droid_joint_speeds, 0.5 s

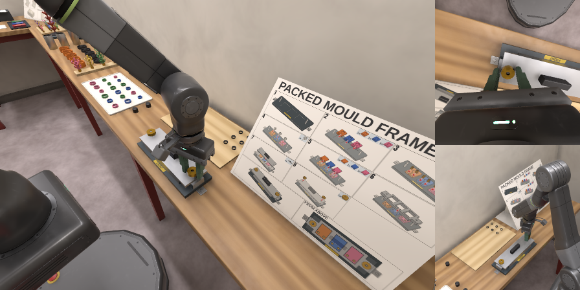R joints 23 37 103 0 40 146, 416 -221 59, 0 0 -100, -19 98 0, 36. Torso joints 437. Camera 194 -479 482, 57 44 -69, 63 -78 2

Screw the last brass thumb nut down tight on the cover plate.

[0.01, 0.00, 0.00, 0.01, -0.01, -2.11, 0.67, 0.000]
